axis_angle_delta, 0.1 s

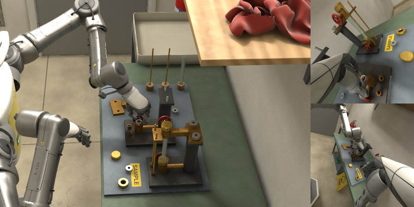R 313 -260 298, 0 0 -100, 79 61 0, 104, tips 9 -10 133, 25 112 135, 7 113 135, -11 113 131. L 584 51 90, 12 12 -99, -73 68 -1, 10, tips 17 -33 122, 18 -72 123, 7 -48 73, -11 -45 65. Base. Camera 385 -1308 1472, 14 72 -68, 99 -14 5

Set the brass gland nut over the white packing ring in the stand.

right position: 0.0 0.0 0.0; thumb: 0.0 0.0 0.0; index: 0.0 0.0 0.0
left gripper: 1.8; thumb: -0.1 0.7 0.0; index: -0.1 -0.4 0.0; middle: 0.0 0.1 0.5; ring: 0.0 0.1 0.4
base: 0.0 0.0 0.0
